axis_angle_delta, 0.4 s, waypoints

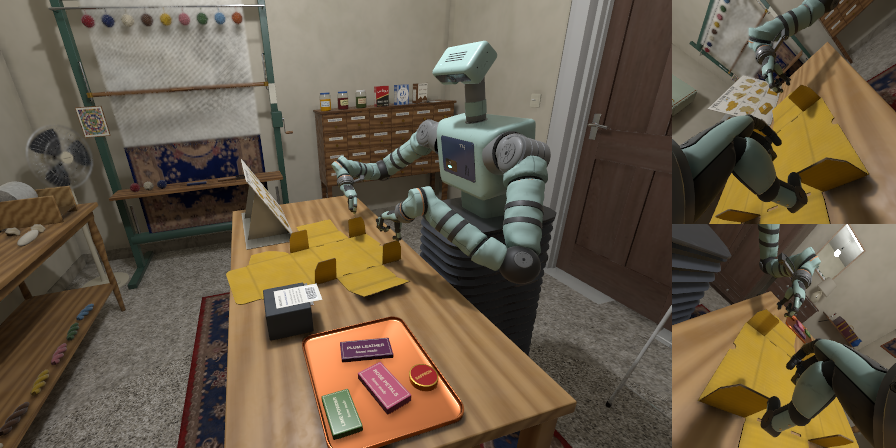R 437 -162 103, 3 22 -98, 12 97 22, 28, tips 13 11 91, 13 67 92, 5 37 62. L 396 69 102, 11 -19 -97, -45 87 -22, 28, tips 13 -11 91, 13 -67 92, 5 -36 62. Base. Camera 788 1000 576, -22 -90 -39, -96 26 -6

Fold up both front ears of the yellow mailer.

right position: -0.6 -1.1 -1.2; rotation: -0.92 0.08 0.38 13.2; gripper: 1.8; thumb: 0.1 0.6 -0.1; index: 0.1 -0.6 -0.1; middle: 0.0 0.0 -0.1
left position: -1.0 0.8 -1.2; rotation: 0.82 0.42 -0.39 13.5; gripper: 1.9; thumb: 0.0 -0.5 -0.1; index: 0.0 0.4 -0.1; middle: 0.0 0.0 -0.1
base: 0.0 0.0 0.0
